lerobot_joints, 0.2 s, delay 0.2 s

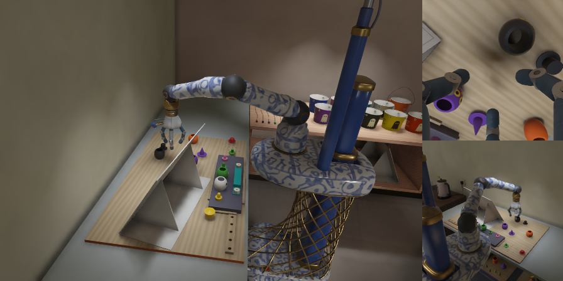R joints -33 64 -60 79 55 70 50, 609 1 101, -2 0 -100, 13 -99 0, 64, tips 0 -40 146, 34 20 146, -34 20 146. Torso joints 556. Base. Camera 309 1219 787, 8 -88 -47, -99 -12 6
{"j1.pos": -33.0, "j2.pos": 63.8, "j3.pos": -60.1, "j4.pos": 79.0, "j5.pos": 55.4, "j6.pos": 70.3, "j7.pos": 50.1, "grip.pos": 45, "thumb_x.pos": 0.0, "thumb_y.pos": -40.2, "thumb_z.pos": 146.3, "index_x.pos": 34.4, "index_y.pos": 20.3, "index_z.pos": 146.1, "middle_x.pos": -34.3, "middle_y.pos": 20.0, "middle_z.pos": 146.4, "t1.pos": 555.9, "forward.pos": 0.0, "left.pos": 0.0, "turn_left.pos": 0.0}

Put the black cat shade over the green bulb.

{"j1.pos": -25.8, "j2.pos": 71.8, "j3.pos": -61.7, "j4.pos": 59.4, "j5.pos": 59.2, "j6.pos": 78.1, "j7.pos": 84.7, "grip.pos": 45, "thumb_x.pos": 0.0, "thumb_y.pos": -40.1, "thumb_z.pos": 146.3, "index_x.pos": 34.6, "index_y.pos": 20.5, "index_z.pos": 146.1, "middle_x.pos": -34.6, "middle_y.pos": 20.1, "middle_z.pos": 146.4, "t1.pos": 555.8, "forward.pos": 0.1, "left.pos": 0.1, "turn_left.pos": 0.0}
